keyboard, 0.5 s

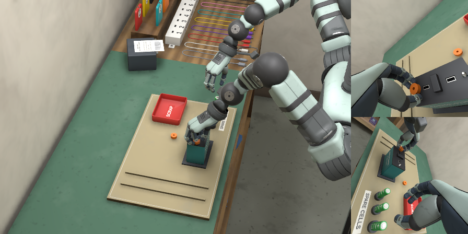R 165 1237 1559, 0 100 0, -75 0 -66, 34, tips 12 16 104, 20 63 105, 5 62 105, -8 34 55. L 95 1271 1329, 1 100 0, 97 -1 25, 21, tips 12 -23 104, 20 -57 106, 5 -56 106, -8 -36 47. Base. Camera 2236, 1 66 75, 100 -2 0

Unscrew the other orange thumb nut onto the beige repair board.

L> a1 e56 z6 thumb 0 1 0 index 0 -2 0 middle 0 -2 0 ring 0 1 4
